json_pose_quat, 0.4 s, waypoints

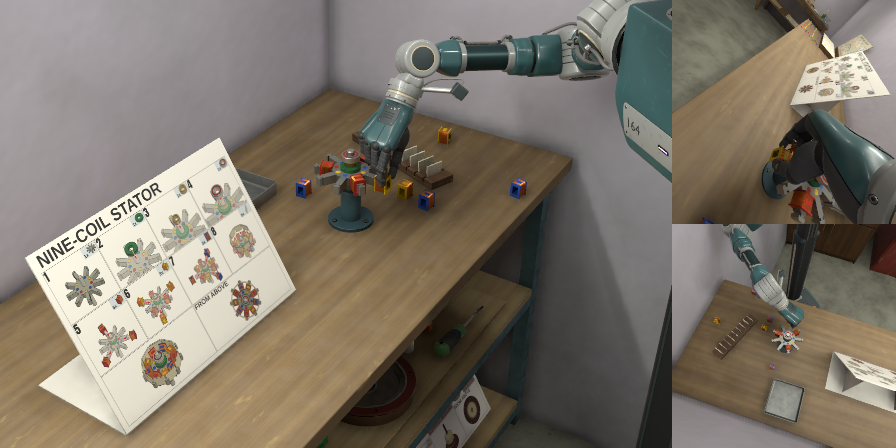R 340 -412 925, 4 -3 -100, 78 63 1, 9, tips 15 30 124, 15 63 126, 7 45 63, -10 43 56, -22 42 51. Base. Camera 895 1049 1858, -25 -80 -55, -95 30 -1
{"arm": {"position": [0.340, -0.412, 0.925], "rotation": [0.025, 0.433, 0.901, -0.005], "gripper": 0.009, "thumb": [0.015, 0.030, 0.124], "index": [0.015, 0.063, 0.126], "middle": [0.007, 0.045, 0.063], "ring": [-0.010, 0.043, 0.056], "little": [-0.022, 0.042, 0.051]}, "base": [0.000, 0.000, 0.000]}

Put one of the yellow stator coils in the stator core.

{"arm": {"position": [0.347, -0.420, 0.924], "gripper": 0.000, "thumb": [0.016, 0.044, 0.120], "index": [0.017, 0.049, 0.121], "middle": [0.007, 0.045, 0.062], "ring": [-0.011, 0.043, 0.056], "little": [-0.021, 0.041, 0.051]}}
